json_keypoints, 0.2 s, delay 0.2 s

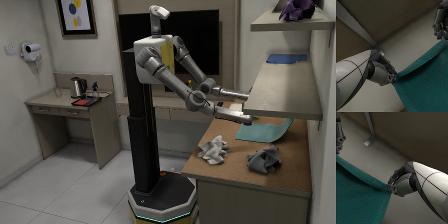R 883 -28 183, 76 13 -64, 63 11 77, 0, tips 19 53 132, 25 70 135, 6 69 137, -11 63 132. L 880 195 176, 75 -14 -65, -64 11 -76, 0, tips 18 -47 134, 24 -60 135, 7 -64 135, -11 -56 132. Base. Camera 884 -1787 887, -37 85 -36, 92 38 -7
{"right": {"points": [791.8, -43.8, 259.7, 876.1, -29.3, 174.9, 889.0, -27.1, 190.6], "thumb": [19.1, 52.8, 132.2], "index": [25.4, 70.1, 135.2], "middle": [5.9, 68.8, 136.8], "ring": [-11.2, 62.9, 131.6]}, "left": {"points": [789.9, 211.6, 253.1, 873.5, 195.7, 167.9, 886.3, 193.4, 183.2], "thumb": [18.0, -47.2, 133.9], "index": [23.8, -60.2, 135.4], "middle": [7.1, -63.8, 135.3], "ring": [-11.1, -56.0, 131.8]}, "base": [0.0, 0.0, 0.000]}

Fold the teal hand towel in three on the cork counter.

{"right": {"points": [790.6, -42.5, 260.8, 875.1, -28.0, 176.2, 887.7, -25.9, 191.5], "thumb": [21.8, 77.6, 118.0], "index": [22.8, 53.5, 129.4], "middle": [6.5, 56.4, 131.2], "ring": [-11.2, 62.8, 131.6]}, "left": {"points": [789.7, 211.7, 253.1, 873.4, 195.7, 168.0, 886.1, 193.5, 183.3], "thumb": [21.9, -76.8, 118.8], "index": [22.0, -42.8, 128.1], "middle": [6.3, -53.4, 130.6]}}
